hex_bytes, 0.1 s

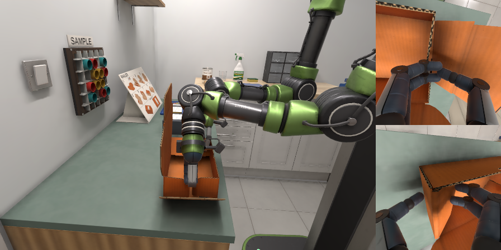R 60 376 684, -18 91 -37, 8 -36 -93, 51, tips 0 -35 132, 12 38 137, -12 28 130. L 19 362 443, 0 100 -9, 1 -9 -100, 0, tips 0 6 128, 12 -2 129, -12 -2 127. Base. Camera 1240, 1 38 93, 100 -3 0

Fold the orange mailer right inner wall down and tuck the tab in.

7FB7E881782F7E37EBA98800800800800800800800800800800800800800800800FFC800800800800800800800800800800800800
